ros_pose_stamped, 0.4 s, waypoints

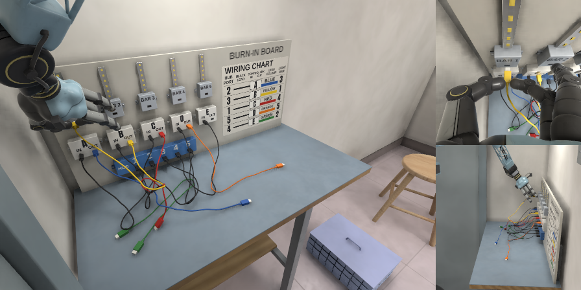R 760 618 264, 68 9 -73, 17 -99 3, 7, tips 0 -17 159, 30 95 176, 0 13 160, -30 94 176. Camera 146 393 505, 83 -22 -51, -27 -96 -3
pose: {position: {x: 0.7604, y: 0.6182, z: 0.2637}, orientation: {x: -0.927, y: -0.084, z: -0.366, w: 0.016}}
gripper: {position: 0.0070}
thumb: {thumb_x: 0.0000, thumb_y: -0.0174, thumb_z: 0.1588}
index: {index_x: 0.0303, index_y: 0.0947, index_z: 0.1763}
middle: {middle_x: 0.0000, middle_y: 0.0128, middle_z: 0.1604}
ring: {ring_x: -0.0303, ring_y: 0.0944, ring_z: 0.1760}

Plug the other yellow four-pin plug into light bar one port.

pose: {position: {x: 0.7673, y: 0.6214, z: 0.2630}, orientation: {x: -0.927, y: -0.082, z: -0.365, w: 0.030}}
gripper: {position: 0.0000}
thumb: {thumb_x: 0.0000, thumb_y: -0.0065, thumb_z: 0.1518}
index: {index_x: 0.0303, index_y: 0.0948, index_z: 0.1762}
middle: {middle_x: 0.0000, middle_y: -0.0032, middle_z: 0.1503}
ring: {ring_x: -0.0303, ring_y: 0.0946, ring_z: 0.1759}
